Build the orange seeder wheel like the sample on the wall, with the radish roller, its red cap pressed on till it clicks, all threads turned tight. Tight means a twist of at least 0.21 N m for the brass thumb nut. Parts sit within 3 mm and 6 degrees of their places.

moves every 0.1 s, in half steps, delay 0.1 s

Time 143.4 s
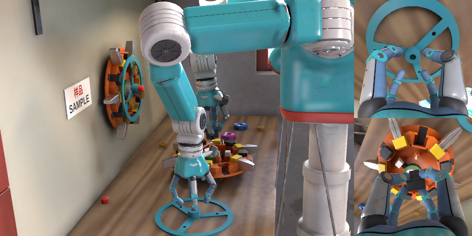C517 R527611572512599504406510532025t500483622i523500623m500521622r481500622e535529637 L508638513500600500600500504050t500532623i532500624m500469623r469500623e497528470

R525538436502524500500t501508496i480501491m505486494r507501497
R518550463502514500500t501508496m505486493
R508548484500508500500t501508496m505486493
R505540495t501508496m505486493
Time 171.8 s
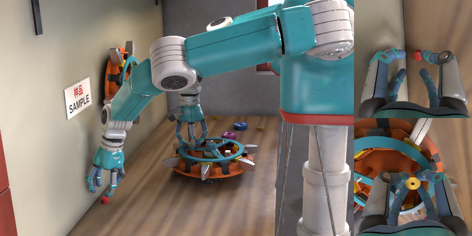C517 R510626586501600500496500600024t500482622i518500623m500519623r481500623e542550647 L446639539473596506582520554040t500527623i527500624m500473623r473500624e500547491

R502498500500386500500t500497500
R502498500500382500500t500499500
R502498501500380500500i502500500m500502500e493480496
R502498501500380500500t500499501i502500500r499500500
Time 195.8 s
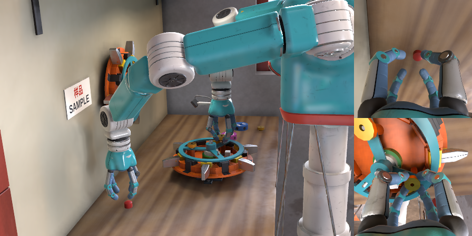C517 R534625594499600500595500530021t500482622i517500622m500516622r483500622e549545659 L461639531500600500568500574041t500527623i526500623m500473623r473500623e499544486

R504508499500620498500i485498493r515498493
R504508499500620498500i485498493r515498493
R504508499500620498500i485498493r515498493
R504508499501620498500i485498493r515498493
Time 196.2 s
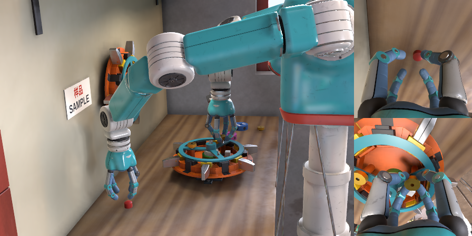C517 R533625594500600500584500446021t500482622i517500622m500516622r483500622e552553661 L461639532500600500568500574041t500527623i526500623m500473623r473500623e499544486

R502508500501622498500i485498493r515498493
R502508500500622500500i485498493r515498493
R502508501500620500500i485498493r515498493e521538501
R504508501500620498500i485498493r515498493e522538499
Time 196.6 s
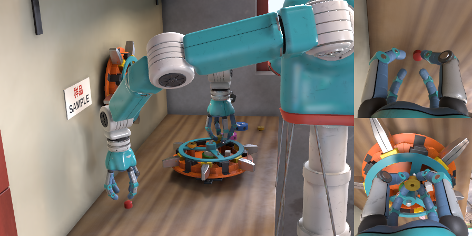C517 R533625594500600500500500400021t500482622i517500622m500517622r483500622e557562661 L461639531500600500568500574041t500527623i526500623m500473623r473500623e499544486

R504508499500620498500i485498494r515498493e524542496
R504508499500620498500i485498494r515498493e528546495
R502508501500622498500i485498494m499486494r515498493e529546493
R502508501500622498500i485498493m499486494r515498493e529546493
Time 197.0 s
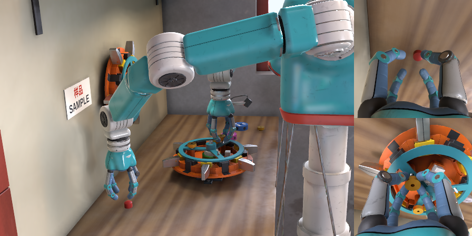C517 R533625594500600500431500428021t500482622i517500622m500517622r483500622e561568661 L461639531500600500568500574041t500527623i526500623m500473623r473500623e499544486

R504508501500620500500i485498493r515498493
R504508499500620500500i485498493m499486493r515498493
R504508499498620499500i485498493m499486493r515498493
R504508499498622499500i485498493m499486493r515498493
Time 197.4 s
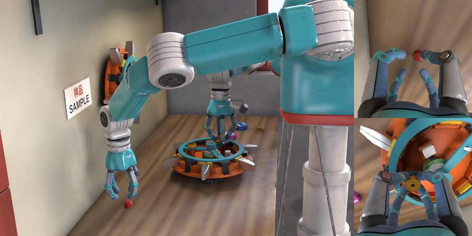C517 R533625594500600500400500507021t500482622i517500622m500517623r483500622e566577658 L461639532500600500568500574041t500527623i526500623m500473623r473500623e499544486

R504508499500622498500i484498492m499486493r515498493e523532484
R504508499500620498500i484498492m499486493r515498493e509510494
R504508501500620498500i484498493r515498494e511512493
R504508501500614498500t500507497i488498495m500489496r511498496e521528485
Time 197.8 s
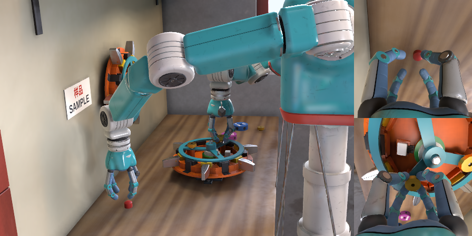C517 R533625594499600500452500588021t500482622i517500623m500517622r483500622e571584655 L461639531500600500568500574041t500527623i526500623m500473623r473500623e499544486

R504506499500576500500t500503499i496499499m500496499r504499499
R506506499500526500500t500499500i501500500m500501500r499500500
R504504499500464500500t500498500i502500500m500502500r498500500
R502496500500414500500t500497500i503500500m500503500r496500500
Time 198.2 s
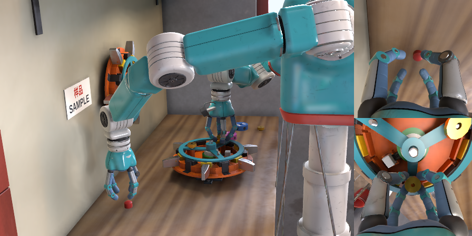C517 R534626594500600500493500600020t500482622i517500623m500516622r484500622e573587653 L461639532500600500568500574041t500527623i526500623m500473623r473500623e499544486

R502492500502392500500
R502492500500388502500
R502494500500388502500m500501500
R502496501500388500500i502500500m500503500r499500500
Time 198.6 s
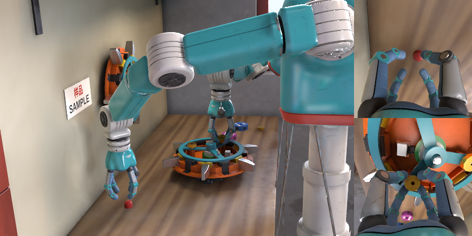C517 R534625594500600500429500570026t500479622i520500623m500519622r480500622e568579657 L461639532500600500568500574041t500527623i526500623m500473623r473500623e499544486

R502498500500386500500
R500498500500386500500i502500500
R502498500500388502500
R502498501500388502500t500501500
